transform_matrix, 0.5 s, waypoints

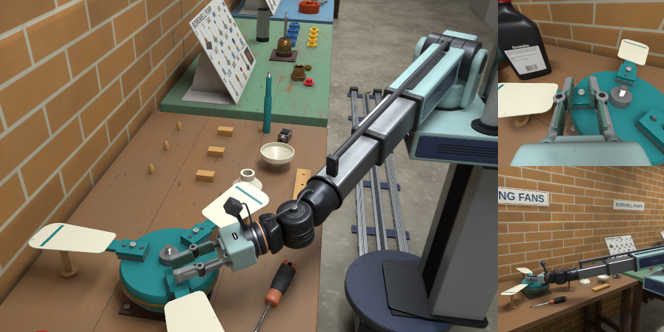R 641 750 1000, 87 45 -19, 46 -89 1, 24. Base. Camera 449 1321 1601, 11 -83 -54, -99 -14 2
matrix: 0.161 0.458 0.874 0.641 0.093 -0.889 0.449 0.750 0.983 0.009 -0.185 1.000; gripper: 0.024
base: 0.000 0.000 0.000

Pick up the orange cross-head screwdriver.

matrix: 0.259 0.369 0.893 0.627 -0.003 -0.924 0.383 0.739 0.966 -0.101 -0.238 1.026; gripper: 0.064
